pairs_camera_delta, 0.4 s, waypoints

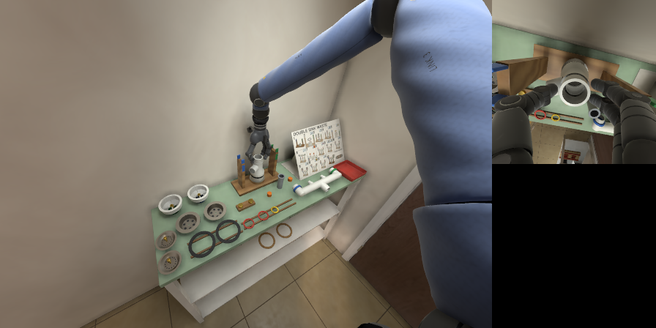R 67 -34 903, 0 79 62, 79 -38 49, 58, tips 0 -41 177, 15 39 178, -15 40 178. Base. Head -8 38. Camera 715, 0 -78 -62

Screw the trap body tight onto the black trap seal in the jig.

position x=-2 y=+0 z=+0 rotation rx=+0.4 ry=+0.7 rz=+0.0 grip=-27 thumb thumb_x=+0 thumb_y=+9 thumb_z=+0 index index_x=+0 index_y=-10 index_z=+0 middle middle_x=+0 middle_y=-10 middle_z=+0 | base forward=+0 left=+0 turn_left=+0.0 | head pan=+0.1 tilt=+0.0
